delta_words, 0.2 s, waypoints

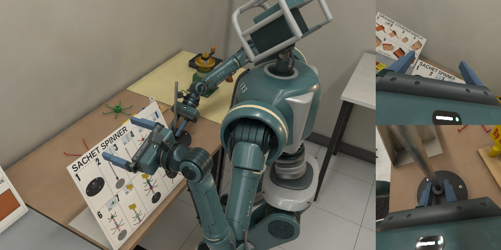R -11 961 1280, -45 64 -63, -82 -1 57, 27. L -134 600 765, -86 7 50, 46 -29 84, 110. Base. Camera 1004, 3 58 81, 100 -5 0

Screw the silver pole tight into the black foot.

R right 2 near 1 tipaway 0 close 27 L right 1 tipaway 0 B500500500
